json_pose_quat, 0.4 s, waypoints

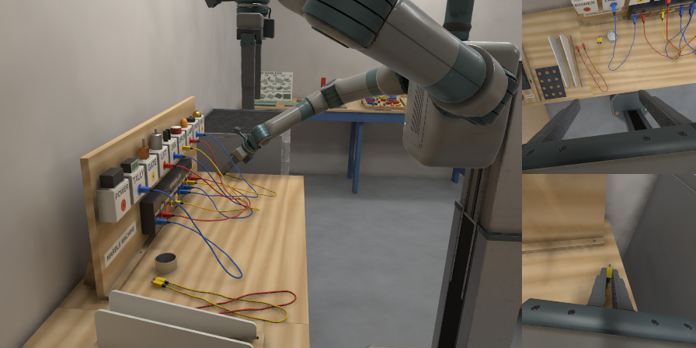R 744 -595 17, 67 -22 -71, -31 -95 0, 12. L 531 227 457, 0 0 -100, 0 -100 0, 128. Base. Camera 439 1114 583, 8 -95 -31, -100 -8 1
{"right": {"position": [0.744, -0.595, 0.017], "rotation": [0.060, 0.912, -0.146, 0.378], "gripper": 0.012}, "left": {"position": [0.531, 0.227, 0.457], "rotation": [0.001, -1.000, -0.001, 0.001], "gripper": 0.128}, "base": [0.000, 0.000, 0.000]}

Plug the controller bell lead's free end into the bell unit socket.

{"right": {"position": [0.725, -0.587, 0.082], "rotation": [0.062, 0.912, -0.149, 0.377], "gripper": 0.000}, "left": {"position": [0.531, 0.226, 0.457]}}
